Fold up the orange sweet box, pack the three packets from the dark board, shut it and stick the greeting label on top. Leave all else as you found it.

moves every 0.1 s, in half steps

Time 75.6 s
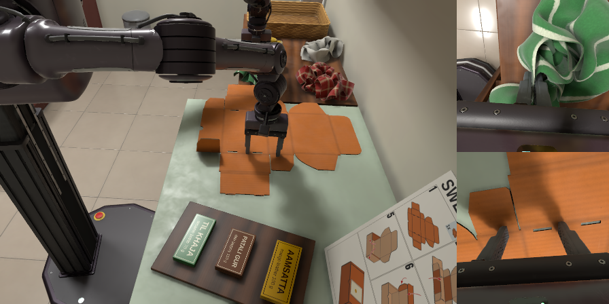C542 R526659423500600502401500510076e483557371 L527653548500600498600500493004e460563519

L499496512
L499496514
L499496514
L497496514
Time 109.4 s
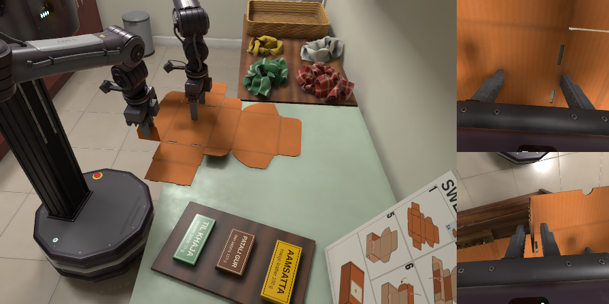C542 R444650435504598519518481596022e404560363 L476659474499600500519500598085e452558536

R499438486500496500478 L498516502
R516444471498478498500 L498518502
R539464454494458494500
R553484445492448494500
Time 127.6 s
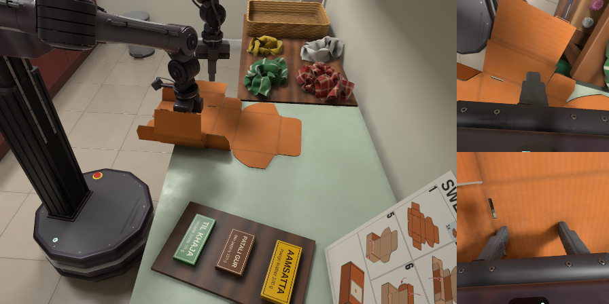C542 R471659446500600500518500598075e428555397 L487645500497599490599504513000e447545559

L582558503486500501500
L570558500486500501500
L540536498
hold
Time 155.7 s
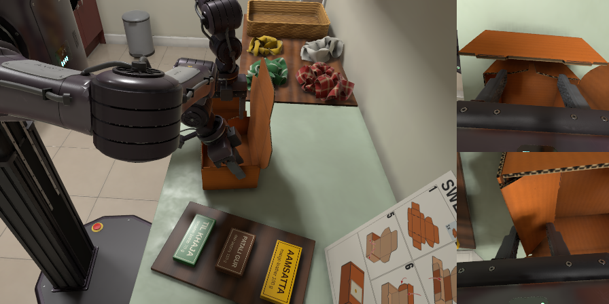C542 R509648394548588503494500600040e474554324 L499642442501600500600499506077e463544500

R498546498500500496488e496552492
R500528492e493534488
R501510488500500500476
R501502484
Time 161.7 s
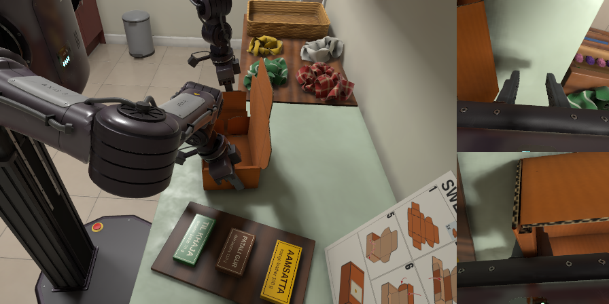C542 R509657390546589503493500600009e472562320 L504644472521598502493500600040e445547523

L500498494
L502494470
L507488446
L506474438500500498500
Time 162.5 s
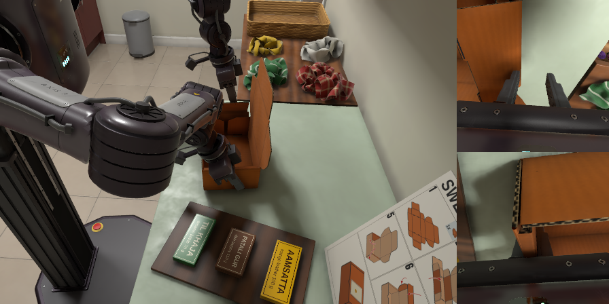C542 R509657390546589503494500600009e472562320 L506635453526597502493500600040e454544513

L502492436501500484500e530494460
L501514446501500482500
L500534460501500480500
L498542474501502480500
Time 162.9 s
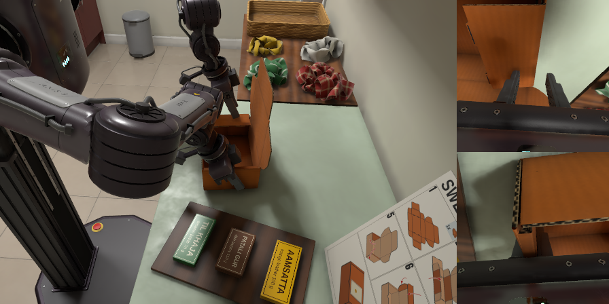C542 R509657390546589503494499600009e472562320 L506637443537593503493500600039e461545505

L499544482501502482500
L497546490501500488500
L498546494500500492500e504552502
L498548498500500494500e496562508
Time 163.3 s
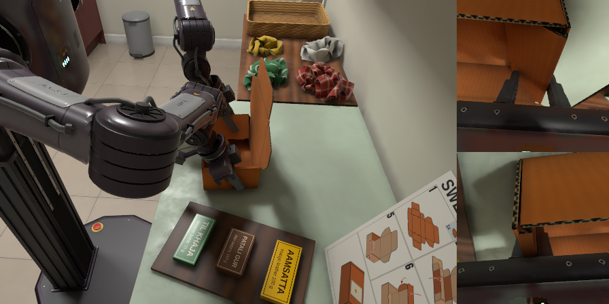C542 R509657390546589503494500600009e472562320 L507647439549587503494500600040e463553503

L498546502500500496488e494554508
L498528506e493532510
L499510510500500500476
L499500514
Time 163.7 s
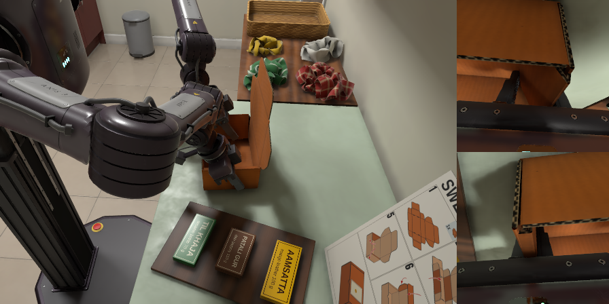C542 R509657390546589504494499600009e472562320 L506654440550587503494500600036e461561505

R498506498 L499498518502500500472
L498496508
hold
hold
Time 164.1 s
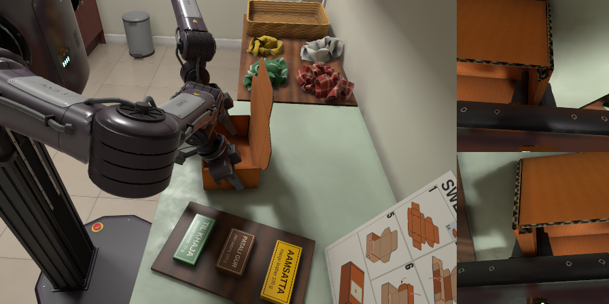C542 R509657390546589503494500600009e472562320 L506654442550587504494500600012e460560507

hold
hold
L500498498498500498492
hold
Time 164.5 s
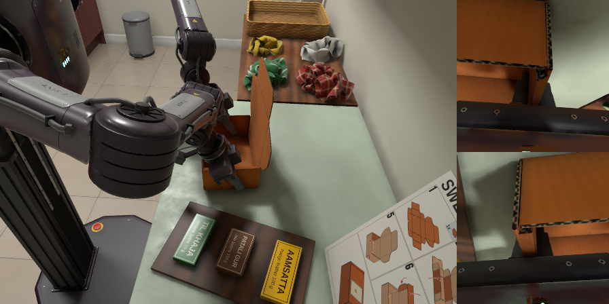C542 R509657390546589503494499600009e472562320 L506654443550587504494500600011e460560507

L498498498500500500500
hold
L498498496500500500497
hold
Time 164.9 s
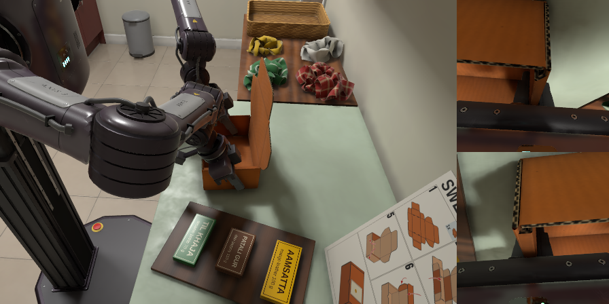C542 R509657390546589503494500600009e472562320 L506654443550586504494499600009e460560507

hold
hold
hold
hold
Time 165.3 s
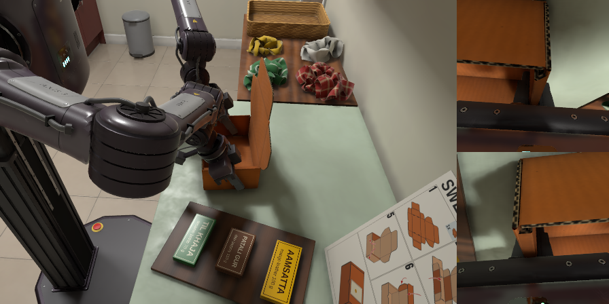C542 R509657390546589503494500600009e472562320 L506654443550586504494499600009e460560507

hold
hold
L500504496
L500512496498500500500
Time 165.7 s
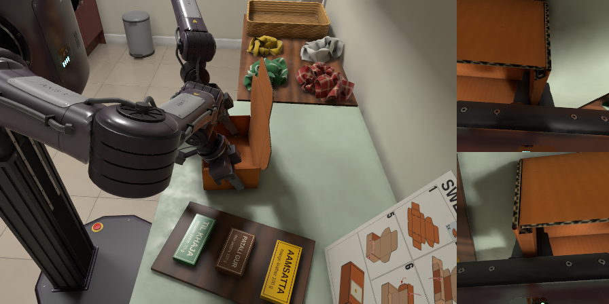C542 R509657390546589503494500600009e472562320 L506654443550586504494499600009e460561507

L498520496
L498528496
L498538496
L498544498498500502500
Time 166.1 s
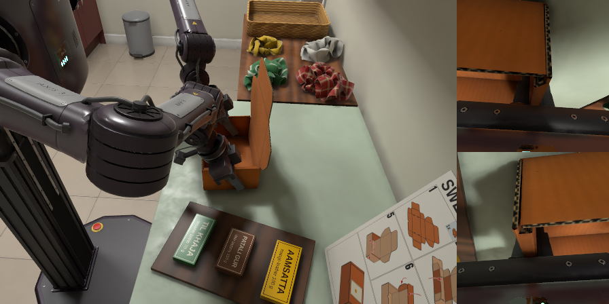C542 R509657390546589503494500600009e472562320 L507656443551586504494500600009e460562507

L496544498498500502504
L498540498
hold
L498534498e496524502
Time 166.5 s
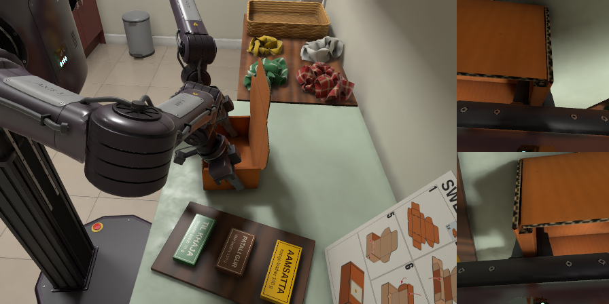C542 R509657390546589503494500600009e472563320 L506657443549587503494500600010e460562507

L498520498e490528507
L500504498
L500502498
L500500496
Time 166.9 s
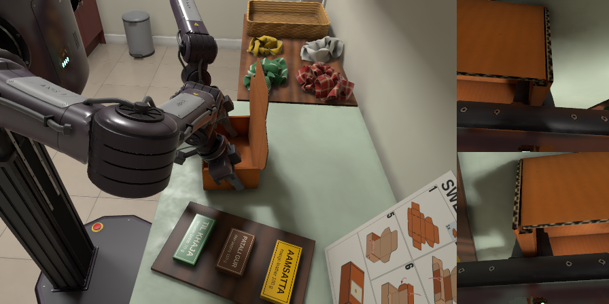C542 R509657390546589503494500600009e472563320 L506657443549587503494500600010e459565508

hold
hold
R506502502 L508498498
R516498505 L518496501
R531498508 L532496504
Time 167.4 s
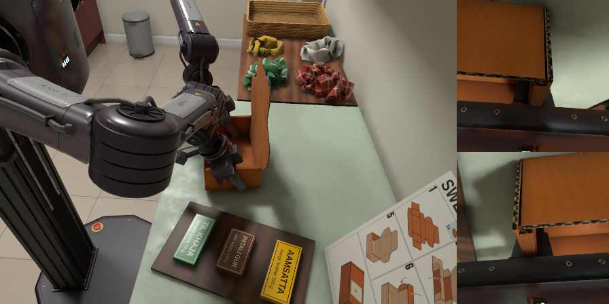C542 R511657390547588503494500600009e472563320 L508657443549587503494500600010e459565508

R539500512 L543498508
R543500514500500500500 L547498509500500498500
R541500514e511496523 L545498509e508492492
R531500510 L534498506
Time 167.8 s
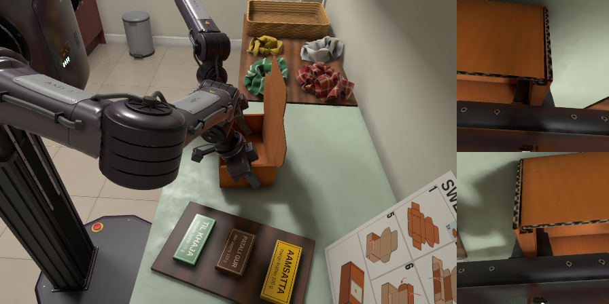C542 R521657392547588503494500600009e474562324 L518656445549587502495500600009e460564508

R518500507 L522498503
R506500504 L510498499
R500500504
hold
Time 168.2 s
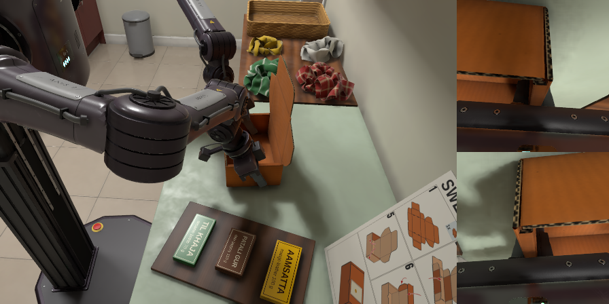C542 R524657393547588502494500600009e475562325 L521656446550587503495500600009e460563507

hold
R496500502502500500523 L498500498500500498523
hold
hold
hold
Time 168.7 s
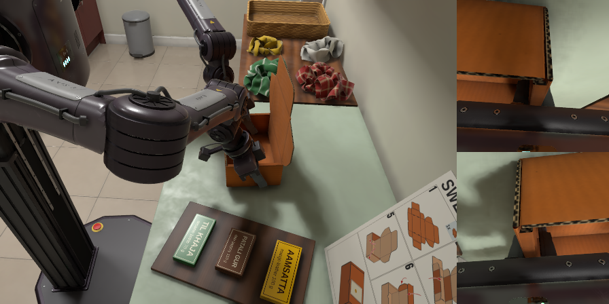C542 R524656393547588503495500600023e474562325 L522656445550587502495500600012e460563507

hold
hold
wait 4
R498498500 L496498502
R498490500e502490504 L496490502e500492498
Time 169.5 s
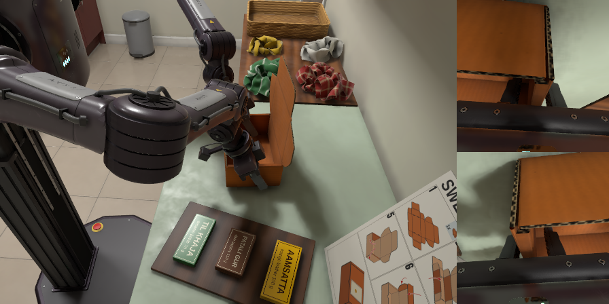C542 R524657393547588503494499600032e474562325 L521656445550587502495500600032e460563507

R498476500e502476504 L498476500e502478498
R496462500e500468502 L498464500e502468498
R496454500e500464500 L498454500e500464500
R498448500e500458502 L498448500e500458500
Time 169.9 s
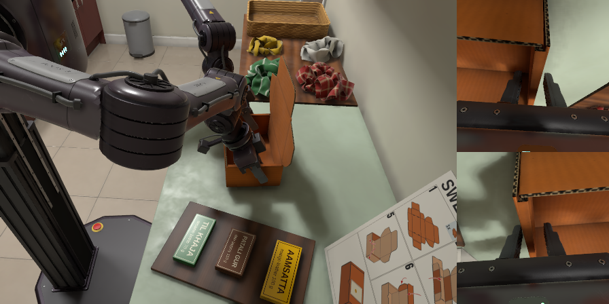C542 R524649394547588503494499600032e474555325 L521649446550586503495500600032e460556507

R498452498e500456504 L498452500e502456498
R498458498e502458504 L498458498e502458496
R498456500e502460504 L498456498e502458496
R500456500e500460504 L498456500e502460498
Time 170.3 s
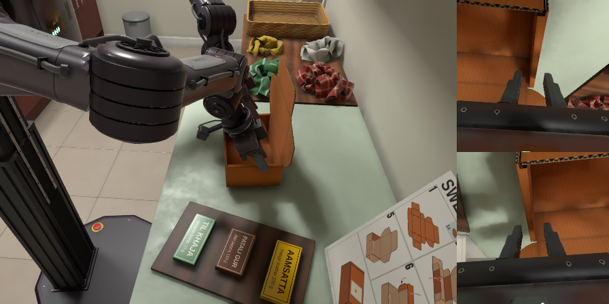C542 R524639393547588503494499600032e474545325 L521638445550586503495500600032e460547507

R498456500e500460502 L498456500e502460498
R498458498e500460504 L498458500e502460496
R498458498e502460504 L498458500e502458496
R498462500e502464504 L498462500e502464496
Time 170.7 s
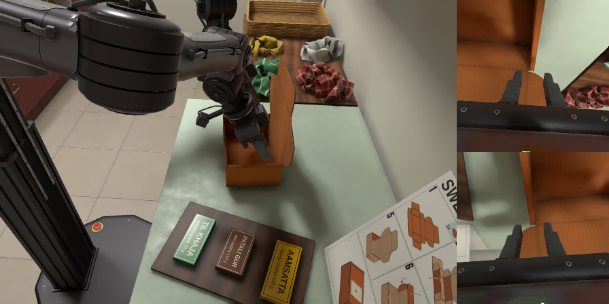C542 R524630393547588503494499600032e474536325 L521629446550586503494500600032e460537507

R498464500e502466504 L498462498e502466498
R498462500e500466504 L498464500e502466498
R498458500e500464502 L498460500e502462498
R498458498e500460504 L498456500e502460498
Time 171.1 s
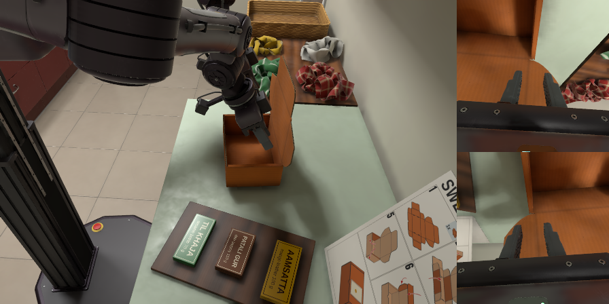C542 R524622394547588503494499600032e474528325 L521622446550586503495500600032e460529507

R496460498e502460504 L498458498e502462496
R496466500e502466506 L498466498e502464496
R498476500e502474506 L498478500e502472496
Le502490498
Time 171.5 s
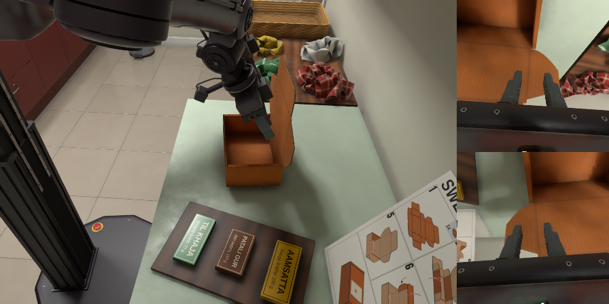C542 R524614393547588503494500600032e474519325 L522614445550586502495500600032e460521507

L496498500
hold
hold
hold
